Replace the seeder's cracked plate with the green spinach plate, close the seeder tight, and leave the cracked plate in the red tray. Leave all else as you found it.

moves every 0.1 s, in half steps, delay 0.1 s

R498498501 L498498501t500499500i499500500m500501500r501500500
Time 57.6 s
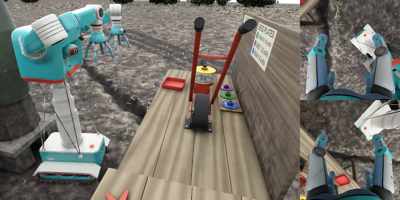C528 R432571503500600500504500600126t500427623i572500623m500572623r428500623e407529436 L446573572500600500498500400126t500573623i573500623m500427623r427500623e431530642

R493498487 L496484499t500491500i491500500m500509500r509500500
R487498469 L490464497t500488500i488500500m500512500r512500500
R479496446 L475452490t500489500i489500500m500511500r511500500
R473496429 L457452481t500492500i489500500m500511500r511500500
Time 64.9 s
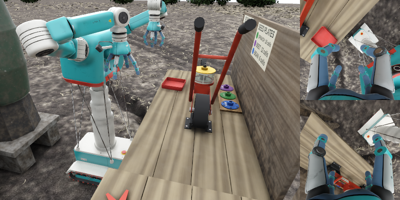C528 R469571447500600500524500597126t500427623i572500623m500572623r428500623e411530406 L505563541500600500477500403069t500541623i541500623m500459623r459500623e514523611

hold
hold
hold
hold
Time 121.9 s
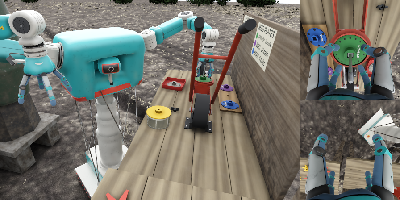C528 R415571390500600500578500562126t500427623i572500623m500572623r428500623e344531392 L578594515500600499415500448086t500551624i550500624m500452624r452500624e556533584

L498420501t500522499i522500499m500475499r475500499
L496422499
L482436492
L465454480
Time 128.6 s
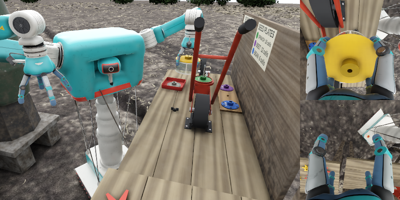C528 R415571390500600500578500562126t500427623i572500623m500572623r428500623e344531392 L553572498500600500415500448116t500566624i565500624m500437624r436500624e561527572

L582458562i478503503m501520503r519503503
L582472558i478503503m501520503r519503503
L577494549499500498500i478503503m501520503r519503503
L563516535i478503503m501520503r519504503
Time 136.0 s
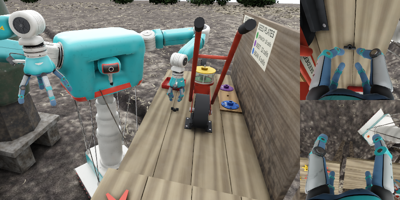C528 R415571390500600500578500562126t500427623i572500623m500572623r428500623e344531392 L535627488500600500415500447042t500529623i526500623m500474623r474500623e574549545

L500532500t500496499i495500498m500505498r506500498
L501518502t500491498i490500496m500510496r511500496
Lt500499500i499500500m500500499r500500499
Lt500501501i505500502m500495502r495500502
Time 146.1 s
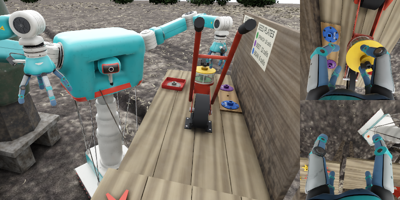C528 R415571390500600500578500562126t500427623i572500623m500572623r428500623e344531392 L589583505500600500428500430070t500541623i541500623m500458623r456500623e563532571

L444496505498474501500r502500500
L455500540500474500500
L485500565500474500500r496500500
L522500562500474500500r495500500
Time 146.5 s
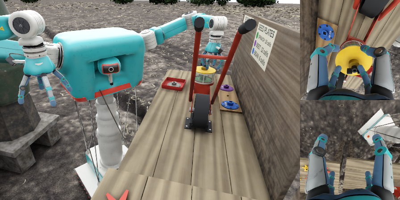C528 R415571390500600500578500562126t500427623i572500623m500572623r428500623e344531392 L581583508500600500442500418070t500541623i541500623m500458623r462500623e559532579

L551500541500474500500
L558500507500476500500r497500500
L547498471500476500500
L517498453500476500500
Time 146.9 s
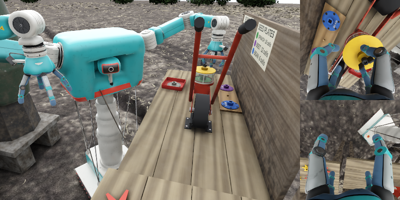C528 R415571390500600500578500562126t500427623i572500623m500572623r428500623e344531392 L591583513499600500459500409070t500541623i541500623m500458623r453500623e560532577

L479498454499476498500r505500500
L452496479499476498500r505500500
L439498513500474500500r501500501
L457500547500474500500r498500501
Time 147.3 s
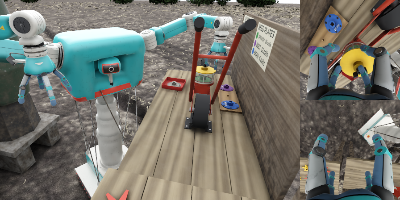C528 R415571390500600500578500562126t500427623i572500623m500572623r428500623e344531392 L586583507500600500476500403070t500541623i541500623m500458623r462500623e560532577

L490500567500474500500r496500501
L525498559500474500500
L551498535500476500500r497500500
L553498500500476500500
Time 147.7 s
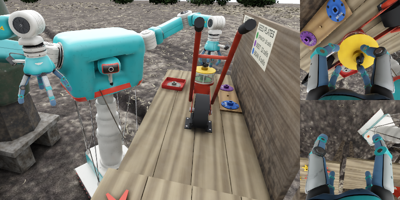C528 R415571390500600500578500562126t500427623i572500623m500572623r428500623e345531392 L586583519500600500496500400070t500541623i541500623m500458623r456500624e555532584

L537498466500476500500r503500500
L504498452500476500500r505500500
L467498456500476500500r505500499
L443498484500474500500r501500499
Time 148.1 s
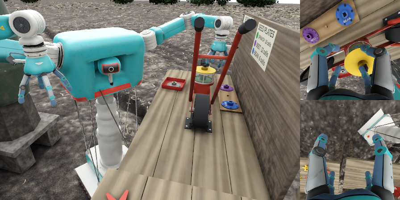C528 R415571390500600500578500562126t500427623i572500623m500572623r428500623e344531392 L592583513500600500514500401070t500541623i541500623m500458623r461500623e560533577

L440500523499474498500r498500500
L462498554499474498500r496500500
L494498568500476500500r495500501
L528498554501476502500
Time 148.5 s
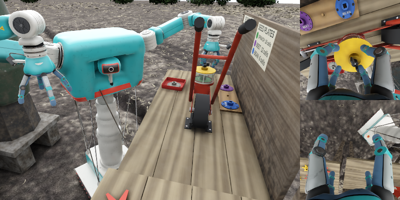C528 R415571390500600500578500562126t500427623i572500623m500572623r428500623e345531392 L582583518500600500533500405070t500541623i541500623m500458623r460500623e553532587

L551498524500476500500r499500500
L548500491500476500500r502500500
L526498461500474500500r505500500
L491498452500474500500r506500500
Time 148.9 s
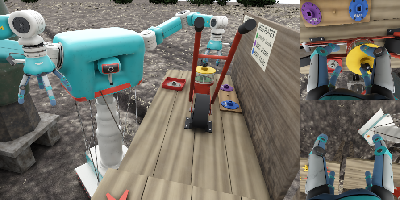C528 R415571390500600500578500562126t500427623i572500623m500572623r428500623e344531392 L591583522499600500549501413070t500541623i541500623m500458623r455500623e556532583

L456500460500474500500
L440500492500476500500
L441498530499476498500r496500500
L464498555500476500500r495500500
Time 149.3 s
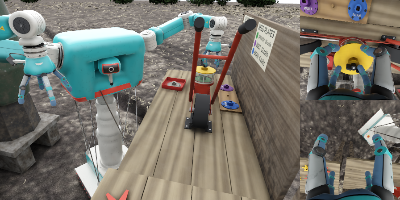C528 R415571390500600500578500562126t500427623i572500623m500572623r428500623e344531392 L583584517500600500565500424070t500541623i541500623m500458623r462500623e554531586

L500498559500476500500r495500500e465500540
L513500531500480500500e489508517
L497502480r502500500e514504486
L481502447r504500500
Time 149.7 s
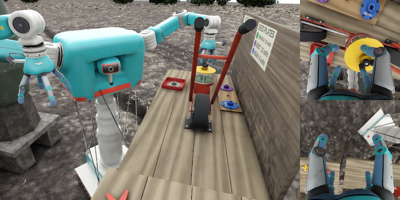C528 R415571390500600500578500562126t500427623i572500623m500572623r428500623e344531392 L581584525500600499576499435070t500541623i541500623m500458623r454500623e551532590

L477504440r503500500
L482502455
L491498480
L497496497500500500500
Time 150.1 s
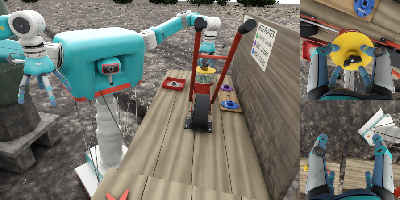C528 R415571390500600500578500562126t500427623i572500623m500572623r428500623e344531392 L577585514500600500576500435070t500541623i541500623m500458623r458500623e555532584

hold
hold
Lt500492500i492500500m500509500r508500500
Lt500488500i488500500m500512500r512500500
Lt500488500i488500500m500512500r512500500
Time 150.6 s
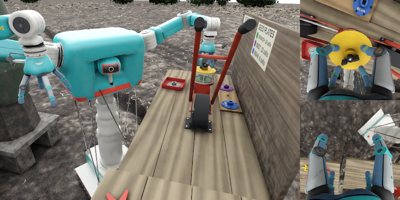C528 R415571390500600500578500562126t500427623i572500623m500572623r428500623e344531392 L577585514500600500576500435063t500538623i538500623m500461623r461500623e555532584

Lt500488500i488500500m500513500r512500500
Lt500488500i488500500m500513500r512500500
Lt500488500i488500500m500513500r512500500
Lt500488500i488500500m500513500r513500500
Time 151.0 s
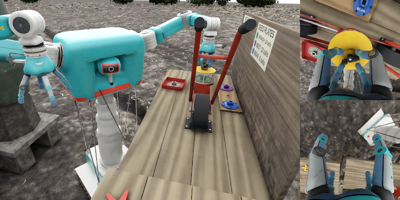C528 R415571390500600500578500562126t500427623i572500623m500572623r428500623e344531392 L577585514500600500576500435033t500523624i524500623m500476624r475500624e555532584

Lt500493500i488500500r513500500
Lt500493499i494500500m500508499r506500500
Li496500499m500505498r504500499
Lt500489494i489500493m500515492r512500493
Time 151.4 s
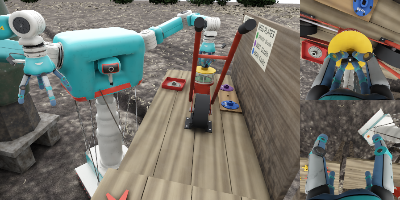C528 R415571390500600500578500562126t500427623i572500623m500572623r428500623e344531392 L577585514500600500576500435018t500516624i514500624m500485625r486500624e555532584

Lt500482489i478500485m500525484r523500485
Lt500481488i476500483m500526483r525500483
Lt500485491i480500487m500521487r521500487
L498496501500520500500t500485491
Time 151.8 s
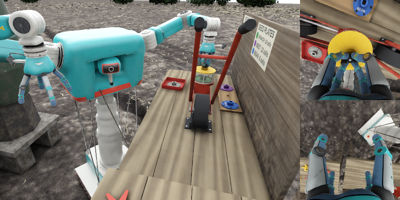C528 R415571390500600500578500562126t500427623i572500623m500572623r428500623e344531392 L577585514500600500576500435012t500513623i512500622m500488623r488500622e555532584

L500496500500556500500
L498496501500580500500
L498496501499588498500
L498496501499588498500
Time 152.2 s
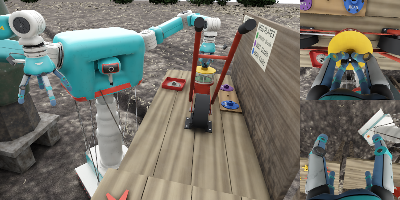C528 R415571390500600500578500562126t500427623i572500623m500572623r428500623e344531392 L577585514500600500542500409012t500513623i512500622m500487623r488500622e555532584

L498494501500588500500
L498496501500590500500
L498496501500590500500t500484491i479500487m500522486r522500486
L498494501499590498500t500485491i480500487m500521487r520500487
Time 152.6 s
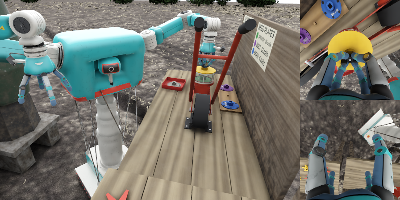C528 R415571390500600500578500562126t500427623i572500623m500572623r428500623e344531392 L577585514500600500478500403012t500513623i512500622m500487623r488500622e556532583

L498494501497588499500t500484491i479500486m500522486r522500486
L498496501498588501500t500485491i480501487m500521487r520501487
L498496501500588500500
L498494501500582500500
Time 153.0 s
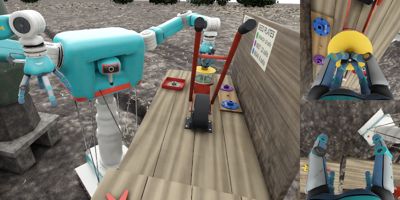C528 R415571390500600500578500562126t500427623i572500623m500572623r428500623e344531392 L577585514500600500423500437012t500513623i512500622m500487623r488500622e555532584

L498494501499572498500
L498494501499556498500
L498494501500542500500
L498494501500528500500
